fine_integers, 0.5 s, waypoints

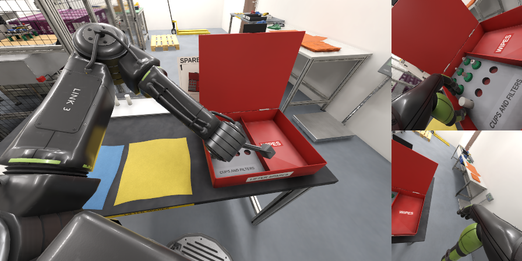R 454 -366 433, 0 0 -100, 100 0 0, 96, tips 15 -12 123, 21 106 124, 4 106 125, -13 107 122, -28 104 102. L 410 61 85, 9 14 -99, -99 -13 -11, 39, tips 15 -19 124, 24 -74 126, 6 -74 125, -10 -40 66, -21 -39 59. Base. Head 20 46. Camera 98 26 485, 65 24 -72, 34 -94 0
45421,-36612,43328,-22203,-22181,0,9600,1493,-1202,12307,2112,10564,12424,394,10632,12533,-1255,10667,12163,-2815,10435,10223,41048,6070,8481,-22416,19499,364,3947,1466,-1926,12413,2356,-7383,12556,619,-7363,12514,-968,-3999,6603,-2128,-3897,5940,0,0,0,3484,8011

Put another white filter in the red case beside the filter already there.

45378,-36546,43362,-22202,-22176,-10,9600,1492,-1200,12307,2113,10562,12425,393,10631,12533,-1256,10666,12164,-2815,10434,10224,40808,13360,13746,-22418,19495,385,3934,1476,-1935,12415,2352,-7378,12558,616,-7357,12518,-971,-4004,6526,-2067,-3907,5891,15,2,1,3459,8008
